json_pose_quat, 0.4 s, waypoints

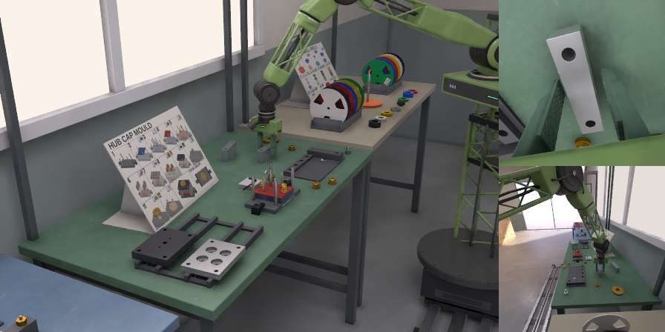R 951 -231 27, 0 0 -100, 52 -86 0, 44. Base. Camera 1905 1583 788, -40 -84 -37, -90 44 -2
{"arm": {"position": [0.951, -0.231, 0.027], "rotation": [0.001, 0.964, 0.267, 0.000], "gripper": 0.044}, "base": [0.000, 0.000, 0.000]}

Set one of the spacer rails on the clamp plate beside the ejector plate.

{"arm": {"position": [0.950, -0.231, 0.027], "rotation": [0.002, 0.964, 0.267, 0.001], "gripper": 0.013}}
